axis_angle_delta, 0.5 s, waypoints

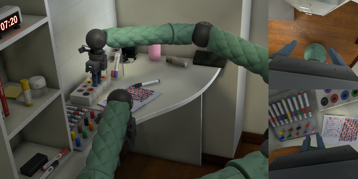R 924 -145 921, 12 1 -99, 4 -100 0, 21. L 614 188 865, 0 0 -100, 0 -100 0, 110. Base. Camera 9 1191 1768, 42 -77 -49, -89 -45 -7

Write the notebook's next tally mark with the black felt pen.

right position: 8.3 14.8 -3.6; rotation: -0.02 -0.95 0.31 4.8
left position: 0.0 0.1 0.0; rotation: -0.99 0.08 -0.10 0.1
base: 0.0 0.0 0.0
